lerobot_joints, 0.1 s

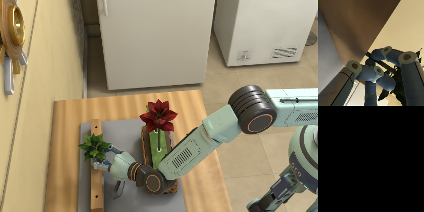R joints 8 61 73 65 -51 -36, 716 -292 71, 54 -80 -26, 15 -22 97, 16, tips 0 28 102, 10 4 141, -9 4 141. Torso joints 286. Base. Camera 852 464 1134, -29 -61 -74, -91 42 1
{"j1.pos": 8.4, "j2.pos": 60.6, "j3.pos": 72.7, "j4.pos": 65.1, "j5.pos": -51.3, "j6.pos": -36.2, "grip.pos": 11, "thumb_x.pos": 0.0, "thumb_y.pos": 27.8, "thumb_z.pos": 101.7, "index_x.pos": 9.5, "index_y.pos": 4.1, "index_z.pos": 140.9, "middle_x.pos": -9.0, "middle_y.pos": 4.0, "middle_z.pos": 140.5, "t1.pos": 285.8, "forward.pos": 0.0, "left.pos": 0.0, "turn_left.pos": 0.0}

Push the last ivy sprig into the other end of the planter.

{"j1.pos": 8.4, "j2.pos": 58.3, "j3.pos": 74.0, "j4.pos": 65.9, "j5.pos": -50.9, "j6.pos": -37.3, "grip.pos": 0, "thumb_x.pos": 0.0, "thumb_y.pos": 27.5, "thumb_z.pos": 102.4, "index_x.pos": 3.7, "index_y.pos": 2.2, "index_z.pos": 137.2, "middle_x.pos": -3.7, "middle_y.pos": 2.3, "middle_z.pos": 137.1, "t1.pos": 285.8, "forward.pos": 0.0, "left.pos": 0.0, "turn_left.pos": 0.0}
